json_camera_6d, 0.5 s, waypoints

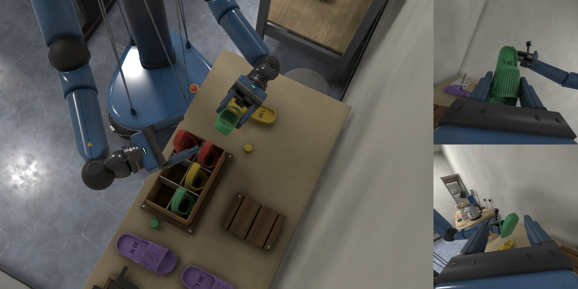R -72 -24 1030, 89 -41 20, 45 88 -17, 76. L 38 -78 1155, -51 67 -54, -78 -63 -5, 56. Base. Camera 1367, 0 -32 -95
{"right": {"position": [-0.072, -0.024, 1.030], "rotation": [0.105, -0.243, -0.964, 0.446, 0.878, -0.173], "gripper": 0.076}, "left": {"position": [0.038, -0.078, 1.155], "rotation": [0.373, -0.396, -0.839, -0.777, -0.627, -0.049], "gripper": 0.056}, "base": [0.000, 0.000, 0.000]}

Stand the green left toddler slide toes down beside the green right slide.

{"right": {"position": [-0.073, -0.024, 1.030], "rotation": [0.105, -0.243, -0.964, 0.446, 0.878, -0.173], "gripper": 0.076}, "left": {"position": [0.022, -0.060, 1.116], "rotation": [0.348, -0.376, -0.859, -0.543, -0.828, 0.142], "gripper": 0.054}, "base": [0.000, 0.000, 0.000]}
